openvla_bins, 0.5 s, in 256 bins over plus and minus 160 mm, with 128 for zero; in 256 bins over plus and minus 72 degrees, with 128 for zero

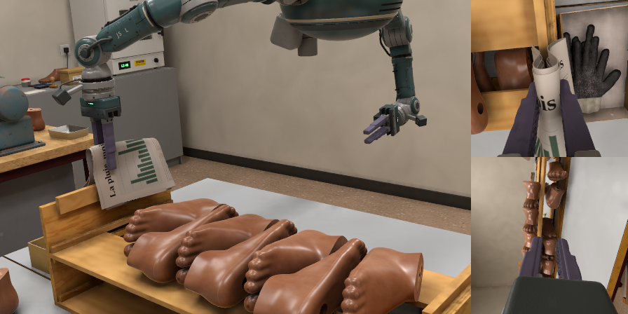R 363 -58 1640, -65 40 -64, 18 91 38, 16. L -265 12 1239, 6 96 27, -75 -13 65, 20. Camera 585, -7 -96 -27

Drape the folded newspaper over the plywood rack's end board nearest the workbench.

128 128 128 128 128 128 51 128 128 128 128 128 128 25
